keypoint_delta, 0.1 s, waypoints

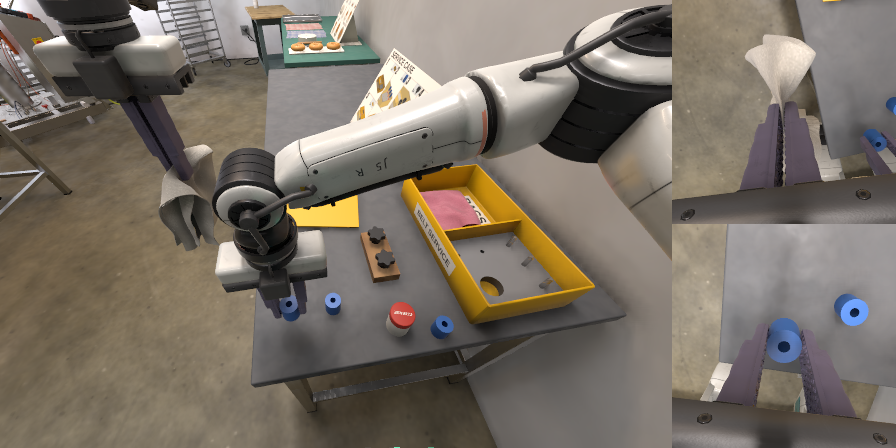R -79 410 179, 0 100 0, 98 0 18, 31. L -243 230 320, 0 100 0, 100 0 5, 4. Base. Head 0 48. Camera 503, 0 74 67, 100 0 0

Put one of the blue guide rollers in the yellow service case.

R559465522510500502491500498 L501500501494500498503500498 B500500500 E501500
